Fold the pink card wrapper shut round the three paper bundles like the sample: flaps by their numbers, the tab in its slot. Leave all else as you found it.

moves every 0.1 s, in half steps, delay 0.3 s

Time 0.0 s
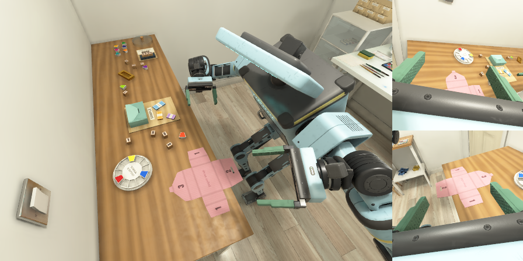C552 R511648398512531406401493485110e523681505 L538609296406533511507487599110e635644258

hold
R500496500 L500496500
R500488500e500486503 L500488500e500488500
R500476500e502472503 L503476500e501478502
R500466500e502462503 L503464500e504466502
R500458500e501456502 L500456500e507454502
R500448500e498450501 L500448500498500501500e511442502
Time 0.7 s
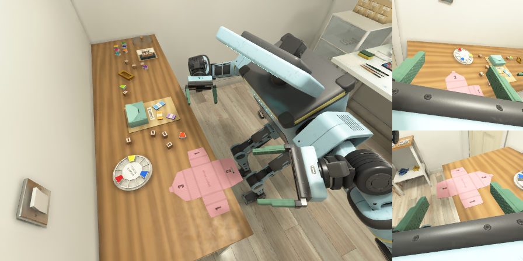C552 R511644398512531406401493485110e523678505 L538605296406533511507487599110e636641258

R501442502500500503500e496446501 L501442502e514436502
R501452502e501454502 L501454502e510448503
R500456500e503454500 L500456500e508452501
R500456500e503452500 L500456500e507452502
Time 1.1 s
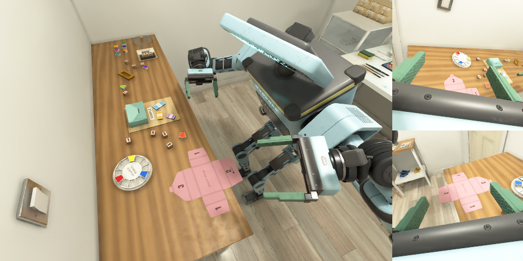C552 R511632398512531406401492485110e523667505 L538594296406532511507487599110e638629259

R500454500e503452500 L502452499501500502500e510450503
R502454499e504452502 L503454500e511450504
R502454499e506452501 L501454502e511448504
R501456502e510452503 L501454502e510446503
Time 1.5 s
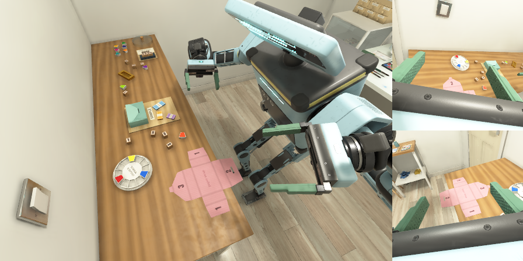C552 R511623398512531406401492485110e523657505 L538584296406532511507487599110e640618259

R501456502e510450503 L501454502498500501500e512446503
R500456500498500501500e510450503 L502456499e514448505
R500458500e511452502 L502460499e516446505
R500458500e511452502 L501458502e520440507
